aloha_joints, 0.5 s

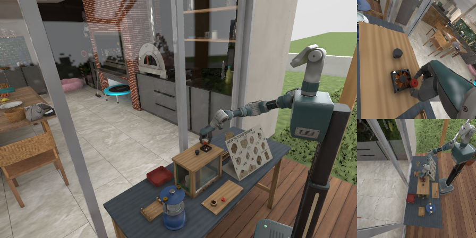R joints 58 23 -69 91 37 -67 39, 605 40 1028, 2 -1 -100, 91 42 1, 16, tips 15 25 124, 17 67 125, 6 45 69, -10 42 62, -22 40 56. Torso joints 859. Base. Camera 178 1203 1803, 43 -79 -43, -89 -46 -5
[1.011, 0.404, -1.201, 1.582, 0.647, -1.163, 0.673, 0.17, 0.015, 0.025, 0.124, 0.017, 0.067, 0.125, 0.006, 0.045, 0.069, -0.010, 0.042, 0.062, -0.022, 0.040, 0.056, 0.859, 0.000, 0.000, 0.000]

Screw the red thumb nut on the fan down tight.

[1.010, 0.405, -1.201, 1.582, 0.646, -1.163, 0.674, 0.00, 0.006, 0.041, 0.123, 0.025, 0.052, 0.124, 0.006, 0.045, 0.068, -0.010, 0.042, 0.062, -0.022, 0.040, 0.057, 0.859, 0.000, 0.000, 0.000]
